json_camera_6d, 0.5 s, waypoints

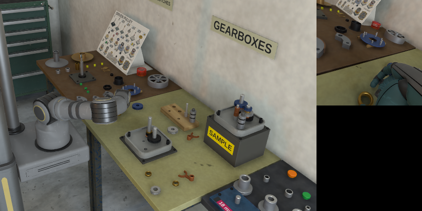R -198 36 1756, -43 67 61, 47 -41 78, 22, tips 14 15 90, 13 64 92, 5 37 62. Base. Camera 947, 6 -86 -51
{"arm": {"position": [-0.198, 0.036, 1.756], "rotation": [-0.776, -0.616, 0.137, 0.466, -0.412, 0.783], "gripper": 0.022, "thumb": [0.014, 0.015, 0.090], "index": [0.013, 0.064, 0.092], "middle": [0.005, 0.037, 0.062]}, "base": [0.000, 0.000, 0.000]}

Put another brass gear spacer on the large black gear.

{"arm": {"position": [-0.199, 0.047, 1.764], "rotation": [-0.776, -0.615, 0.137, 0.466, -0.413, 0.783], "gripper": 0.022, "thumb": [0.014, 0.015, 0.090], "index": [0.014, 0.063, 0.091], "middle": [0.005, 0.037, 0.062]}, "base": [0.000, 0.000, 0.000]}
